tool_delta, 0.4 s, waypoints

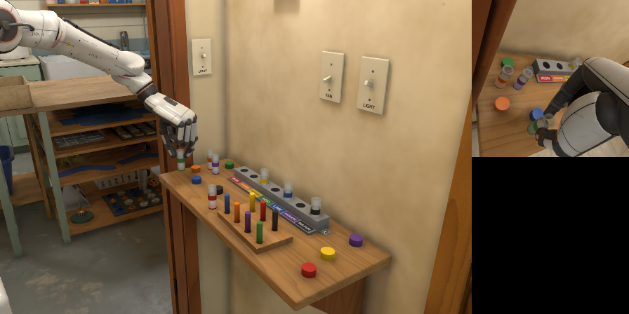R -174 430 1126, 0 100 0, 99 0 -16, 7, tips 22 44 176, 22 84 178, 9 61 96, -14 57 85, -30 57 77. Camera 528, 0 37 93, 100 1 0

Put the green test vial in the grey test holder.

R429566485500500504493t501510497i502491497m500500495r500501495l500501496
